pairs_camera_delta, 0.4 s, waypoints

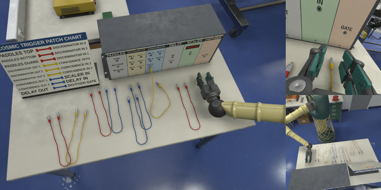R 338 -97 1090, -7 -69 72, 100 -5 5, 40. Camera 989, 2 -44 -90

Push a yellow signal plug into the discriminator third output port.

position x=+0 y=-2 z=+3 rotation rx=+0.0 ry=-0.8 rz=-1.8 grip=-12
